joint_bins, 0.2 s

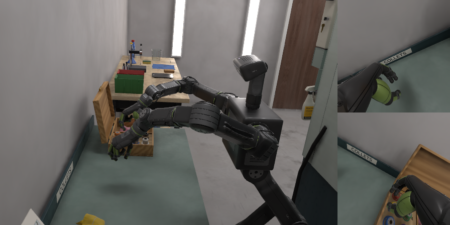R joints 101 52 -97 101 -109 56 -121, 576 -196 159, 6 21 -97, 100 2 7, 26, tips 15 26 124, 24 67 125, 6 67 125, -10 40 66, -22 39 59. L joints 122 24 -126 93 -100 52 -93, 589 94 155, 3 -13 -99, -98 -18 -1, 26, tips 15 -26 124, 24 -67 125, 6 -67 125, -10 -40 66, -22 -39 59. Torso joints 394. Base. Camera 494 1246 792, -8 -93 -35, -100 6 7

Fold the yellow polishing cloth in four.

128 128 128 128 127 128 128 69 128 128 128 128 128 128 128 128 128 128 128 128 128 128 128 125 134 131 126 124 148 141 70 128 128 128 128 128 128 128 128 128 128 128 128 128 128 128 129 128 128 128
